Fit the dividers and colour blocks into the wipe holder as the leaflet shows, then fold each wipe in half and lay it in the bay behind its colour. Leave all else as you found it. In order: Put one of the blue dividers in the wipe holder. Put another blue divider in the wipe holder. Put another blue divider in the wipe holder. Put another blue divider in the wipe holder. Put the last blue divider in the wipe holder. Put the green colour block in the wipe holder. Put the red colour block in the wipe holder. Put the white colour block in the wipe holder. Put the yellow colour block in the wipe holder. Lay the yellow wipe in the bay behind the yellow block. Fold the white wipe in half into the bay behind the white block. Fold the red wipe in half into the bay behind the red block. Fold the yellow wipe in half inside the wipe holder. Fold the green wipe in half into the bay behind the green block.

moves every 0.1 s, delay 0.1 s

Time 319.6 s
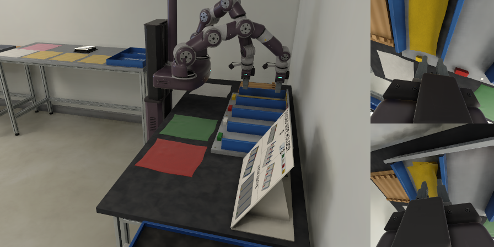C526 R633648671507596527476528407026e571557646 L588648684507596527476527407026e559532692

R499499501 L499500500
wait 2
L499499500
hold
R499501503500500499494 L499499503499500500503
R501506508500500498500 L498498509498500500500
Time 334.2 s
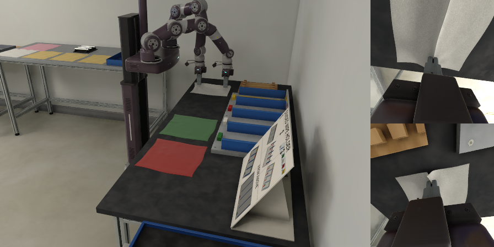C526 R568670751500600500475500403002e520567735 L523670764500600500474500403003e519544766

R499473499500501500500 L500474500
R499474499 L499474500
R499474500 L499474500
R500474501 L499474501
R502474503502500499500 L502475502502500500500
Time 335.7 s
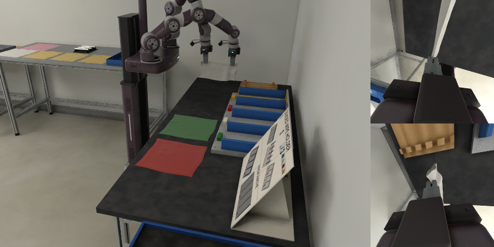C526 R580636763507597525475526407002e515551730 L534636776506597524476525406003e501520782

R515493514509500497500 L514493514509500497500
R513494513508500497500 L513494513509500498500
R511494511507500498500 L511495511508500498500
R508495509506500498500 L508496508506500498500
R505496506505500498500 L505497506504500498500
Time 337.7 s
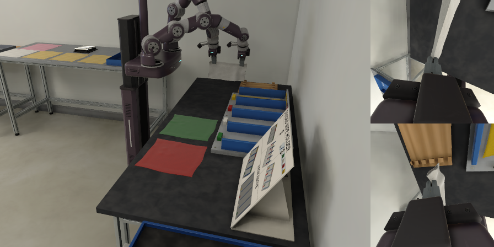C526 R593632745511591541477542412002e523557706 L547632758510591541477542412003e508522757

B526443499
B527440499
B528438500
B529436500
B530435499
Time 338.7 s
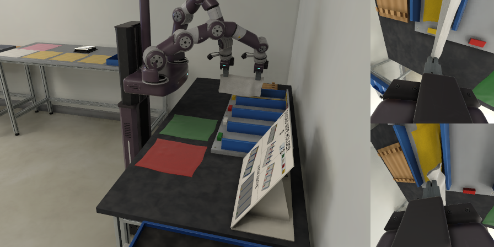C526 R605632671511590541476543413002e535557633 L560632684511591541477542412003e520522685

B528437499
B527440500
B526443500
B524448499
B522452499
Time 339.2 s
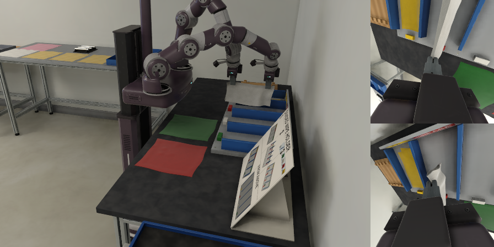C526 R611632635511590541476543413002e540557598 L565632648511591541477542412003e526522649

B520456500
B517462500
B515467500
B513472499
B510478500
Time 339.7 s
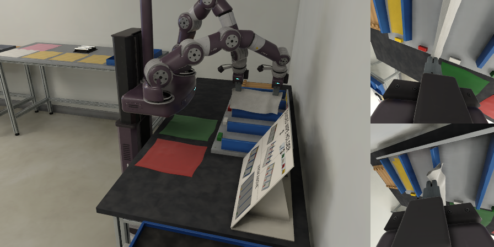C526 R614632612511590541476543413002e544557573 L569632625511591541477542412003e530522625

B507485500
B504491500
hold
hold
hold
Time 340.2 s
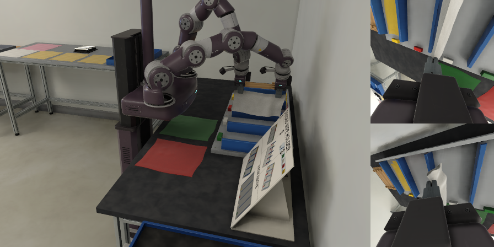C526 R615632606511590541476543413002e546557565 L570632619511591541476542412003e531522616

hold
hold
hold
hold
hold
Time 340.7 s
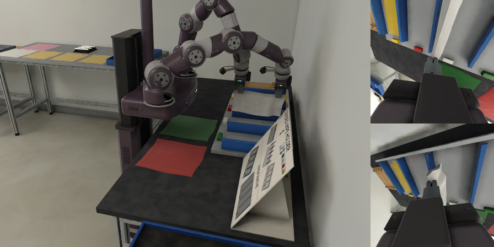C526 R615632606511591541476543413002e546558565 L570632619511591541476542412003e531522617

hold
hold
hold
hold
hold
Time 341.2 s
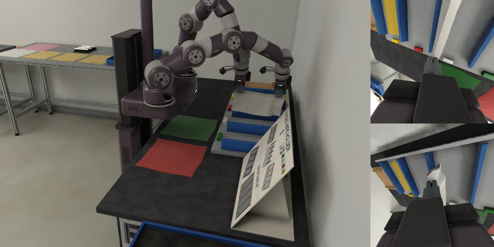C526 R615632606511591541476542413002e546557565 L570632620511591541476542412003e531522617

hold
hold
hold
hold
hold
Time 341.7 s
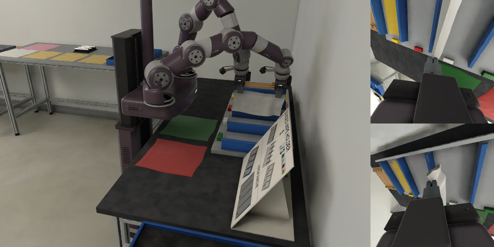C526 R615632606511591541476542413002e546557565 L570632620511591541476542412003e531522617

hold
hold
hold
hold
hold
R500502502501500500500 L500503501501500500500
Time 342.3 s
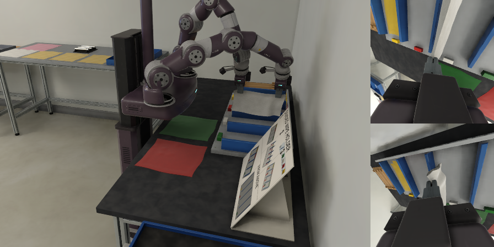C526 R615632606511591541476542413002e546557565 L570632620511591541476542412003e531522617

R501506504502500499500 L501507503502500499500
R503511506503499499500 L502512505503499499500
R504514508503499499500 L503514507503499499500
R504516510503499499500 L503516509503500499500
R503515510503500498500 L503516509502500498500
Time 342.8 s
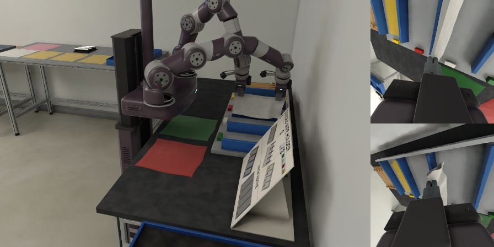C526 R617638610511589544477546414002e547562566 L572638622511589545478546414003e535526614

R502515508 L502516508502500499500
R501516505 L501516505
R500516499499500500500 L499516498499500500500
R498515492 L497515491498500500500
R496514487498500501500 L496514487497500500500
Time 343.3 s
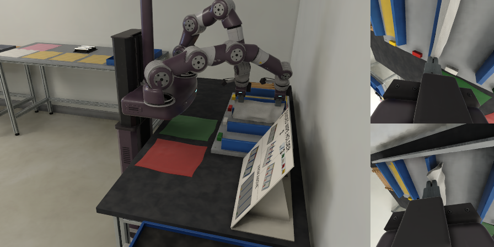C526 R618647612512588545478547414002e549570568 L573647624511588545478547414003e542532612

R495513484497500501500 L495512485497500500500
R494512484496500501500 L494512484496500501500
R494511485496500500500 L495512484496500501500
R494512484496500500500 L495512485496500501500
R495513484497500501500 L495513485496501501500
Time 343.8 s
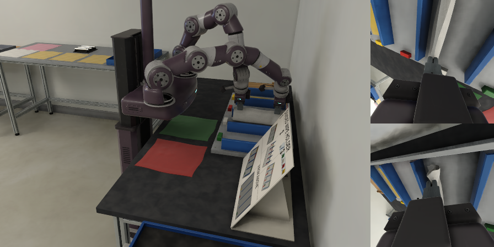C526 R616654604511591540477542412002e550571565 L571655616510591540478542412003e544537607

R495513485497500501500 L495514485496501501500
R495514487496500501500 L495514486496500501500
R495515488496500501500 L495514487496500501500
R495515488496500501500 L496515488496500501500
R495515487496500501500 L496515488496500501500
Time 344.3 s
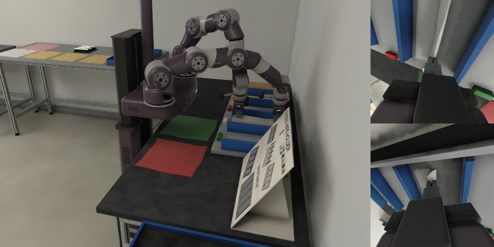C526 R614662597509594534477535409002e551573563 L569663609509594534476535409003e546542602

R496515487496500501500 L496515488496500501500
R496513489496500501500 L495514489496500501500
R496512490496500501500 L496512490496500500500
R497509492 L497509492497500500500
R497505495498500500500 L497506495498500500500
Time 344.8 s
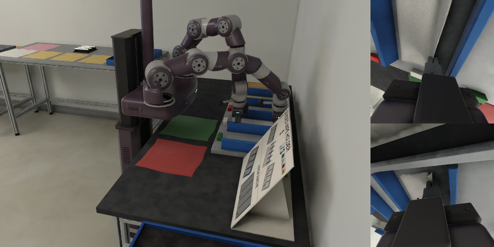C526 R613670591507596528476529407002e552577562 L567671603507596528476529407003e547548599

R498502498
hold
L499499500
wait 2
R499498500500500500512 L500498501500500500512
R499497501 L500496502
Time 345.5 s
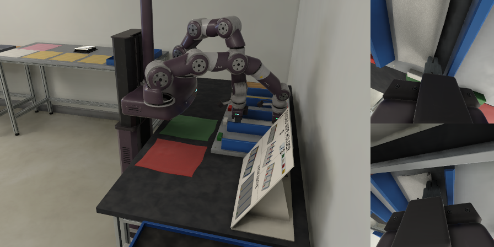C526 R613671590507596526476527407002e552578562 L567672602507596527476528407003e548549598

R499496502 L500496502
R499497502 L499497502
R499495501 L499495501
R499491498 L498492499
R498487496 L498488497
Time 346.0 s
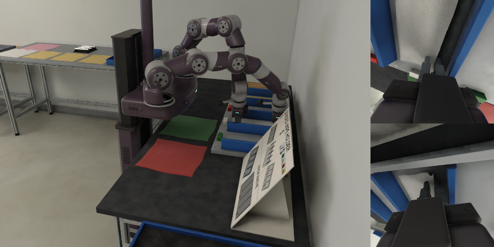C526 R613670591507596526476527407014e551577563 L567670603507596527476528407015e547548599

R497484496500500500504 L497484495500500500504
R497479495 L497479494
R497476494500500500504 L497477494500500501504
R498479495 L497480495
R498485496500500500504 L498485496500500500504
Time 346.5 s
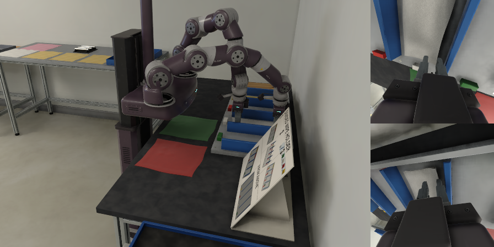C526 R612661588507596526476527407022e550569561 L567661601507596527476528407023e543540600

R498484495 L498484496
R497481494 L498481495
R498485496 L497487497
L498495499
hold
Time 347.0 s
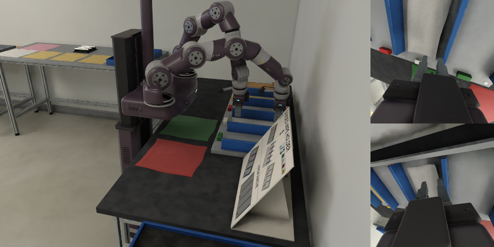C526 R612652586507596527476528407026e548562559 L566653598507596526476527407027e539534602

hold
hold
hold
R492500501498501501503 L493500501497501501503
R486501501494501502510 L488501503494501502510
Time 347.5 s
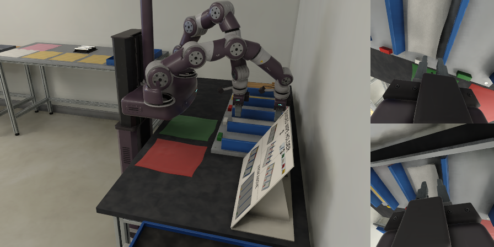C526 R612652586507596526476527407026e548562559 L566653598507596527476528407027e539534602

R479502502490502503500 L482502505491502503500
R475503503488503504505 L477503507488503504505
R474503502488503504500 L476503507488503504500
R477502501489502504503 L478502505489502504503
R482501501491502503500 L483501503491502503500
